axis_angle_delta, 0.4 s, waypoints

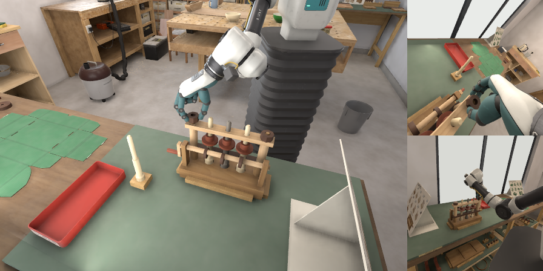R 509 -462 238, 0 0 -100, 4 -100 0, 26, tips 16 27 124, 24 67 125, 6 70 124, -10 41 64, -21 39 57. Base. Camera 1037 -431 607, -76 0 -65, -1 100 1

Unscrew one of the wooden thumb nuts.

position: -0.2 0.1 0.1; rotation: 0.00 -0.01 1.00 55.4; gripper: 1.0; thumb: 0.2 2.7 -1.0; index: -0.2 -1.6 -0.5; middle: 0.0 -1.2 -0.4; ring: 0.0 0.0 -0.5; little: 0.0 0.1 -0.3
base: 0.0 0.0 0.0
